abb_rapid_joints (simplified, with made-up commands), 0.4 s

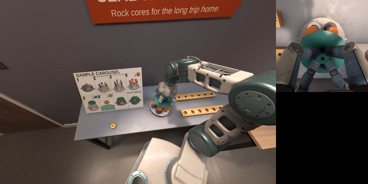R joints 1 -56 -1 125 0 56 -27, 390 236 135, 0 0 -100, 13 99 0, 20, tips 0 -18 156, 20 0 157, 0 21 156, -19 0 157. Torso joints 553. Base. Head 31 55. Camera 2 200 714, 49 29 -82, 51 -86 0
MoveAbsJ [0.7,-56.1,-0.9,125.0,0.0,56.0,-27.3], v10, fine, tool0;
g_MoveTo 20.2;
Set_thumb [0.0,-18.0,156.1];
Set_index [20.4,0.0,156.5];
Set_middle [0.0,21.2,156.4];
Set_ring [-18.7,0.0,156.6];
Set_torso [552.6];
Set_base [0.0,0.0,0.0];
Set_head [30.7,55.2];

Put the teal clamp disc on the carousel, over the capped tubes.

MoveAbsJ [0.9,-56.2,1.0,127.0,0.0,52.0,-27.3], v50, fine, tool0;
g_MoveTo 5.6;
Set_thumb [0.0,3.2,143.8];
Set_index [-13.4,0.0,134.6];
Set_middle [0.0,-11.6,134.6];
Set_ring [15.0,0.0,133.6];
